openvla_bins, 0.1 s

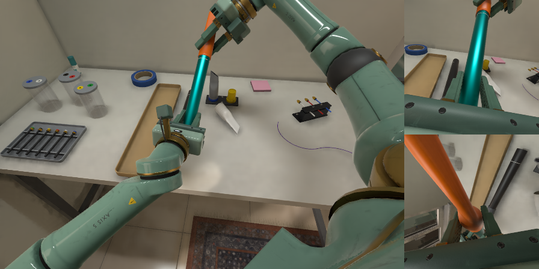R 7 -241 545, -71 57 40, 60 21 77, 36. L -31 -49 519, 22 -57 79, 97 21 -12, 31. Camera 488, 0 -68 -73

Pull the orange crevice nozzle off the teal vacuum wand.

130 122 129 128 128 128 0 128 128 128 128 128 128 0
